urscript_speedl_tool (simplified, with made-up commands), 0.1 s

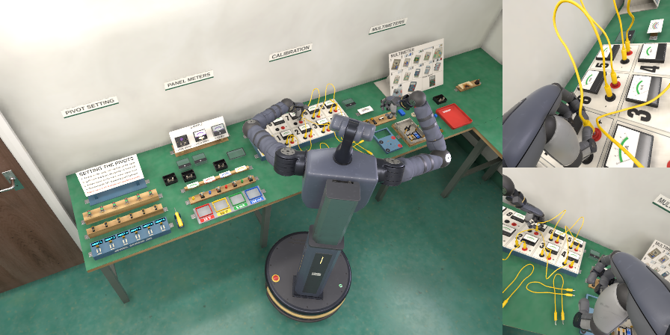R 695 1478 1440, -20 98 -5, -27 0 96, 14, tips 17 27 106, 17 67 107, 7 44 74, -10 40 66, -22 40 59. L 336 1772 1687, 29 96 -7, -36 4 -93, 1, tips 17 -34 107, 19 -55 109, 6 -45 63, -10 -43 56, -22 -42 51. Base. Camera 1851, 2 80 60, 100 -2 0

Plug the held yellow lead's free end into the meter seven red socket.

right: speedl(in_tool([0.000, 0.000, 0.000, 0.00, 0.00, 0.00]), a=5)
right: rq_move(219)
right: set_thumb([0.000, 0.000, 0.000])
right: set_index([0.000, 0.000, 0.000])
right: set_middle([0.000, 0.000, 0.000])
right: set_ring([0.000, 0.000, 0.000])
right: set_little([0.000, 0.000, 0.000])
left: speedl(in_tool([-0.006, -0.001, 0.017, 0.00, 0.00, 0.00]), a=5)
left: rq_move(255)
left: set_thumb([0.000, 0.000, 0.000])
left: set_index([0.000, 0.000, 0.000])
left: set_middle([0.000, 0.000, 0.000])
left: set_ring([0.000, 0.000, 0.000])
left: set_little([0.000, 0.000, 0.000])
set_base([0.000, 0.000, 0.00])
